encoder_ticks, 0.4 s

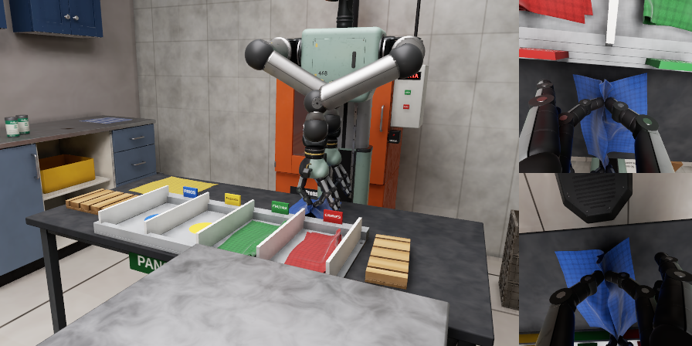R joints 90 -2 -121 107 -61 -9 109, 352 34 55, 0 0 -100, 5 100 0, 0, tips 0 -11 144, 23 78 145, 0 6 144, -23 84 143. L joints 86 9 -115 79 -64 1 -112, 534 36 54, 0 0 -100, -5 -100 0, 0, tips 0 8 144, 23 -84 143, 0 -10 144, -23 -77 145. Torso joints 818. Base. Camera 1717 366 460, -89 -39 -25, -40 92 1
3070,2031,676,3264,1356,1946,3292,0,0,-11,144,23,78,145,0,6,144,-23,84,143,3028,2153,741,2950,1316,2056,776,0,0,8,144,23,-84,143,0,-10,144,-23,-77,145,818,0,0,2048

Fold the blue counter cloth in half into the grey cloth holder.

3122,2043,708,3303,1335,1986,3318,0,0,3,137,23,78,145,0,-11,135,-23,89,140,3071,2168,765,2988,1282,2078,793,0,0,-6,137,23,-89,139,0,8,136,-23,-78,145,818,0,0,2048
